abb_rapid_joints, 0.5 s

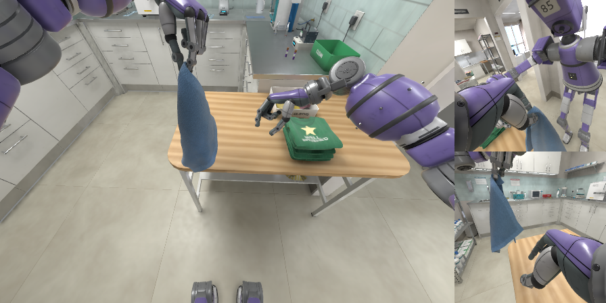R joints 83 47 -52 86 112 -71 -14, 510 -119 990, -39 42 -82, 63 77 9, 21, tips 15 22 125, 15 72 126, 7 43 74, -10 40 66. L joints 129 18 -89 44 147 -116 -69, 488 83 1175, -38 3 -93, 49 86 -17, 0, tips 18 -39 123, 16 -55 124, 6 -45 63, -10 -43 56. Torso joints 434. Base. Head 0 52. Camera 161 0 1310, 62 0 -78, 0 -100 0
T_ROB_R: MoveAbsJ [83.4,46.8,-51.9,85.6,111.7,-70.8,-14.4], vmax, fine, tool0;
T_ROB_R: g_MoveTo 21.0;
T_ROB_R: Set_thumb [15.1,21.5,124.6];
T_ROB_R: Set_index [15.3,72.2,125.5];
T_ROB_R: Set_middle [6.5,43.0,73.8];
T_ROB_R: Set_ring [-10.0,40.0,65.8];
T_ROB_L: MoveAbsJ [129.0,17.9,-89.3,44.3,147.4,-115.9,-69.2], vmax, fine, tool0;
T_ROB_L: g_MoveTo 0.0;
T_ROB_L: Set_thumb [18.3,-39.3,123.2];
T_ROB_L: Set_index [16.4,-55.1,123.8];
T_ROB_L: Set_middle [6.4,-45.0,63.0];
T_ROB_L: Set_ring [-10.1,-42.9,55.9];
Set_torso [433.6];
Set_base [0.0,0.0,0.0];
Set_head [-0.1,51.7];

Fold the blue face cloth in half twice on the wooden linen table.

T_ROB_R: g_MoveTo 20.6;
T_ROB_R: Set_thumb [14.9,22.3,124.5];
T_ROB_R: Set_index [15.2,71.4,125.5];
T_ROB_R: Set_middle [6.5,43.0,73.9];
T_ROB_L: Set_thumb [16.9,-54.5,117.1];
T_ROB_L: Set_index [18.7,-42.1,119.1];
T_ROB_L: Set_middle [6.3,-44.6,63.0];
T_ROB_L: Set_ring [-10.0,-42.5,56.0];
Set_base [0.1,0.0,0.0];
